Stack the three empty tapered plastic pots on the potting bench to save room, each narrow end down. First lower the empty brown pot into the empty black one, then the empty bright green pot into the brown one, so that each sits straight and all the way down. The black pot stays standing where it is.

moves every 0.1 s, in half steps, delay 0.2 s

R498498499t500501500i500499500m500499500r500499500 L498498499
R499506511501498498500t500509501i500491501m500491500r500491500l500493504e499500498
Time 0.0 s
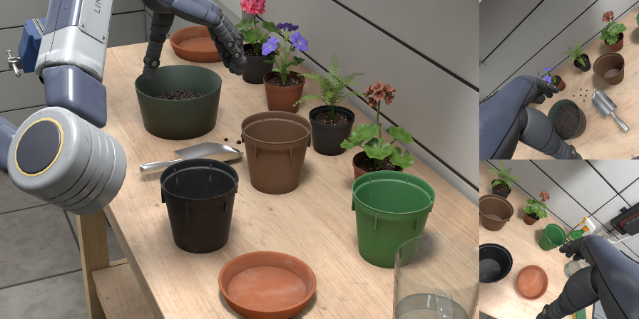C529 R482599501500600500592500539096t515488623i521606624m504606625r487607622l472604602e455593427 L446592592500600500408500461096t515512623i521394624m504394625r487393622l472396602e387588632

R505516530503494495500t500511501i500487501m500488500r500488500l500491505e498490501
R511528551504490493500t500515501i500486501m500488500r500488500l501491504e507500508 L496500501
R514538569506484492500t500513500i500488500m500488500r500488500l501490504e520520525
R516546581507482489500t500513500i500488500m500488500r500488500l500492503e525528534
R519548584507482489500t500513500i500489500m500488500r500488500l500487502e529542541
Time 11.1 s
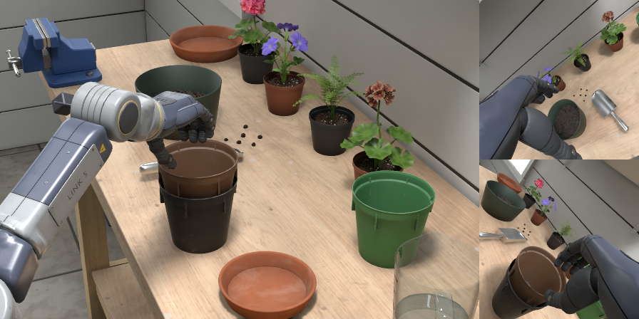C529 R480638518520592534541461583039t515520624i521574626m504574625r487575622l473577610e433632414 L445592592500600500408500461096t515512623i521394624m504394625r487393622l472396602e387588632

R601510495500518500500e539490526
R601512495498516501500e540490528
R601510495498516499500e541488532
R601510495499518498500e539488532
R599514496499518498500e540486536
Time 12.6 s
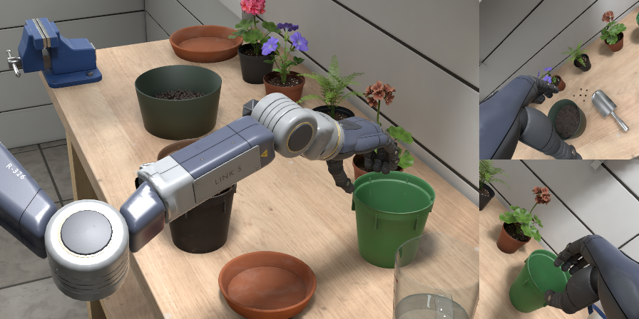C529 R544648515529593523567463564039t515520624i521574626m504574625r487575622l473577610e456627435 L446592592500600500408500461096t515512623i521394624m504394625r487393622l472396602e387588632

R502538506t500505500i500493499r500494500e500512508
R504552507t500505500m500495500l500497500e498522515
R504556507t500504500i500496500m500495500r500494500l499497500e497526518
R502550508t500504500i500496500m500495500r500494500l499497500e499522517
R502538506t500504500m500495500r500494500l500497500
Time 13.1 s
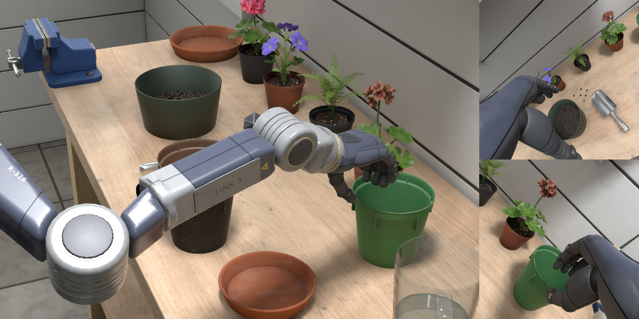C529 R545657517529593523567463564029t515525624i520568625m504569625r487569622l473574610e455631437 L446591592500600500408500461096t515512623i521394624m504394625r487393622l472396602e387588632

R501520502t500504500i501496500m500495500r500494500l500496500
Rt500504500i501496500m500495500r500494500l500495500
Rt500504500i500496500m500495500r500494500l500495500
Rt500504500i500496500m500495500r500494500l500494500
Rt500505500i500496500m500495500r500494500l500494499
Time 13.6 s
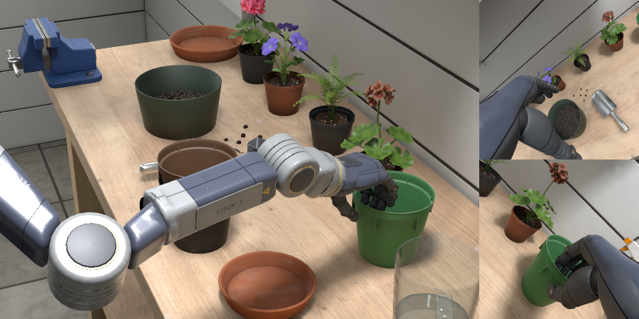C529 R546665517529593523567463564018t515530624i521562625m504562625r487560622l472569610e454633438 L446592592500600500408500461096t515512623i521394624m504394625r487393622l472396602e387588632

Rt499505500i500496500m500495500r500494500l500494499
Rt499505500i500496500m500495500l500494500
Rt500505500i500496500m500495500
Rt500501499i500498500m500498500l500495500
Rt501508497i500497498m500500499l500494500
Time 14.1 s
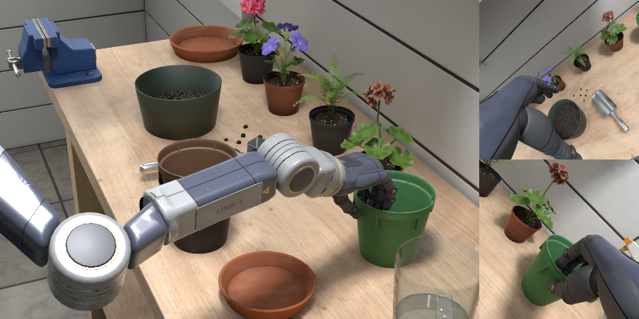C529 R546665517529593523567463564005t515536625i521557625m504554625r487551622l472559609e454633438 L446592592500600500408500461096t515512623i521394624m504394625r487393622l472396602e387588632

Rt501514495i499493497m500499499
Rt502520493i499491496m500497498l501499500
Rt501512496i499493498m500499499l501498499
Rt500511496i500492497m500499499r500499500
Rl500498499
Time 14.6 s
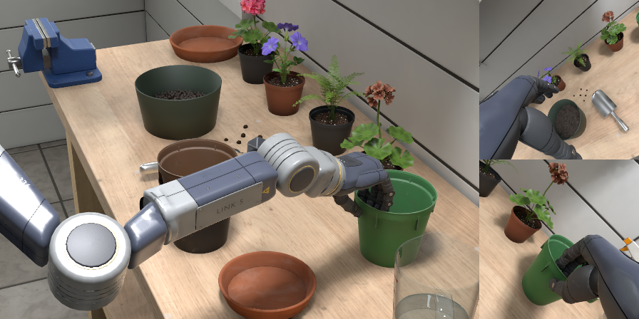C529 R546664517529593523567463564000t516539624i521557625m504552624r487551622l472555610e454633438 L446592592500600500408500461096t515512623i521394624m504394625r487393622l472396602e387588632

R496496501
hold
hold
hold
R498476499
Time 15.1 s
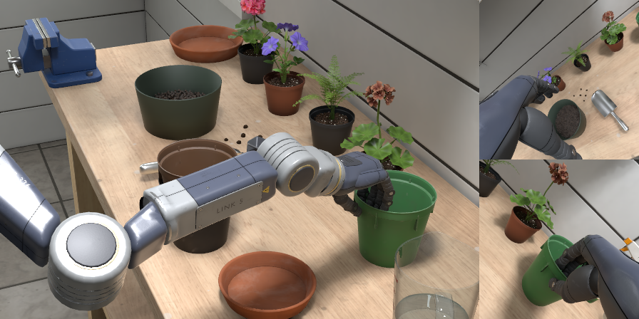C529 R545664518529593523567463564000t516538624i521556625m504551623r487550622l472555609e454633438 L446592592500600500408500461096t515512623i521394624m504394625r487393622l472396602e387588632

R498450499
R498424499500498500500
R496406499500494500500e520452496
R490398501500490500500t499512496i499490497l501499500e517448495
R482396501500488500500t499514495i499489496m501499500e516450497
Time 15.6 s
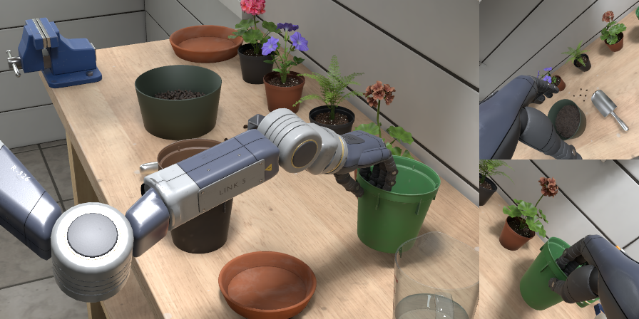C529 R545650517528593524566463566000t516539624i522557625m504551623r487550622l472555609e457626437 L446592592500600500408500461096t515512623i521394624m504394625r487393622l472396602e387588632

R471400500499486498500t499516494i499488496m501498500l501498499e510454493
R459406502499486498500e505460490
R442416503500486500500m500498499e497468482
R426428503502488499500i499488495l501499500e491476476
R411448503502488499500e485486471
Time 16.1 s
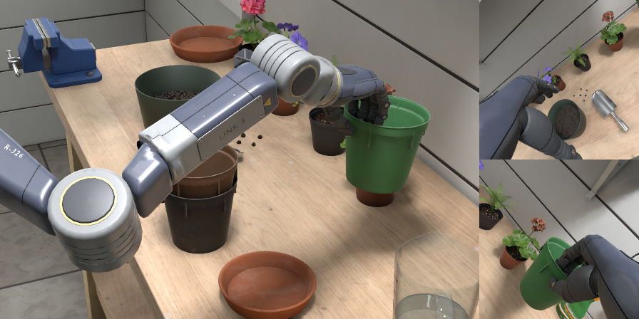C529 R538626518526593526558464573000t516539624i521556626m505550624r487550622l473555609e459616434 L446592592500600500408500461096t515512623i521394624m504394625r487393622l472396602e387588632

R403468504500486500500e480494468
R399484505500486500500e476506468
R397494505501486502500e474512468
R397500505501486502500e476514474
R397500505500486500500e476514476
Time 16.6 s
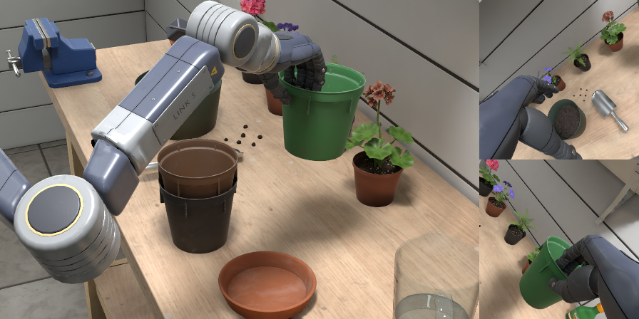C529 R510616519522593530548463580000t516539624i521556625m504551624r487550622l473556610e452614423 L445592592500600500408500461096t515512623i521394624m504394625r487393622l472396602e387588632

R397500505500486500500e477512478
R397500504501486502500e477512480
R401500504501488502500e477510480
R407500505500488500500e480506483
R428500503500492500500
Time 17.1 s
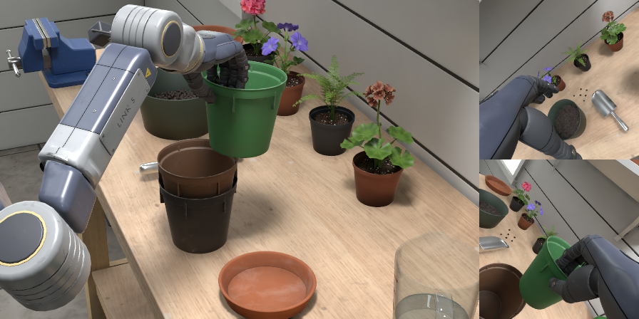C529 R485617520518593532538464585000t516539624i521556625m504551624r487550622l473556610e446616418 L446592592500600500408500461096t515512623i521394624m504394625r487393622l472396602e387588632

R449500503500496500500t498515494i499489496m500498499l500497499
R473498502
hold
hold
R498498501
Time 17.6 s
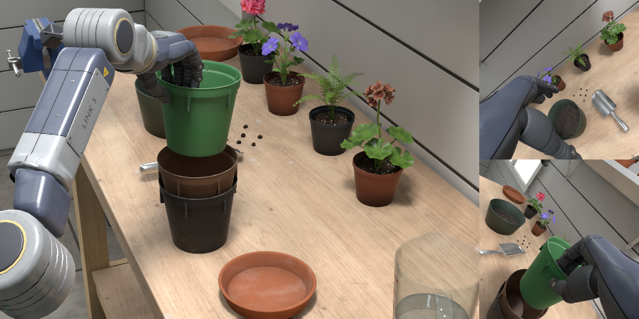C529 R471617521517593532534464587000t516539624i521556626m504550624r487550622l473555609e443617415 L445592592500600500408500461096t515512623i521394624m504394625r487393622l472396602e387588633

hold
hold
R494518500504500499500
R492540500505500496500
R492560500507500494500e465562494
R492570500508500493500e452568493
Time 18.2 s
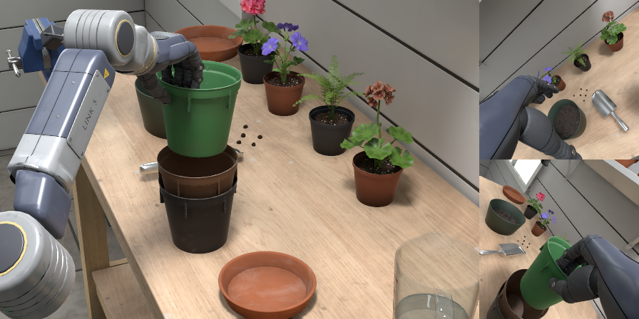C529 R471619521516593533534463586000t516539624i521556626m504550624r487550622l473555609e442619415 L446592592500600500408500461096t515512623i521394624m504394625r487393622l472396602e387588633

R492574500507500494500
R492568500
R494554500
R496538499
R498528501
